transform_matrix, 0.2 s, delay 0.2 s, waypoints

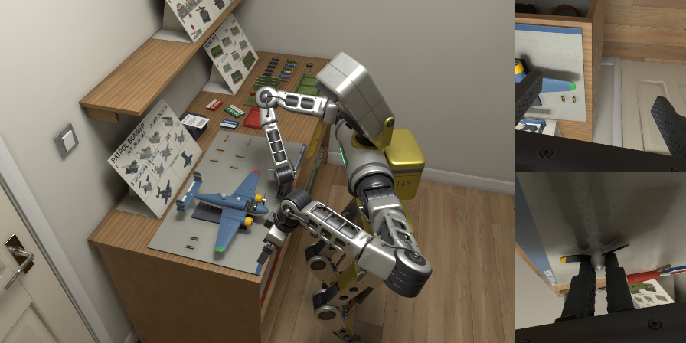R 288 -276 28, 2 -77 -64, 100 2 0, 12. L 359 281 271, 29 -17 -94, 50 86 0, 110. Base. Camera 400 1031 1228, -1 -74 -67, -100 4 -3
right matrix: -0.010 1.000 0.018 0.288 0.643 0.020 -0.766 -0.276 -0.766 0.003 -0.643 0.028; gripper: 0.012
left matrix: -0.813 0.504 0.292 0.359 0.474 0.864 -0.170 0.281 -0.338 0.000 -0.941 0.271; gripper: 0.110
base: 0.000 0.000 0.000

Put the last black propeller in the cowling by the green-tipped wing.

right matrix: -0.010 1.000 0.019 0.288 0.643 0.021 -0.766 -0.275 -0.766 0.004 -0.643 0.051; gripper: 0.000
left matrix: -0.813 0.504 0.291 0.359 0.475 0.864 -0.169 0.282 -0.336 0.001 -0.942 0.271
